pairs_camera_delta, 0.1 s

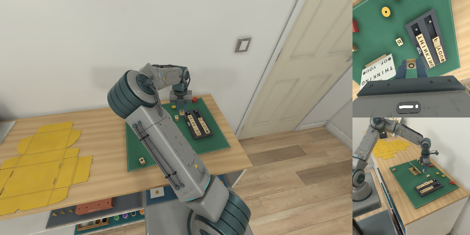R 32 -41 834, 8 67 73, 99 2 -13, 25. Base. Camera 718, 0 -69 -72

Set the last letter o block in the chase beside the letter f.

position x=+54 y=-8 z=+35 rotation rx=-0.5 ry=-7.2 rz=-9.7 grip=-10 | base forward=+0 left=+0 turn_left=+0.0
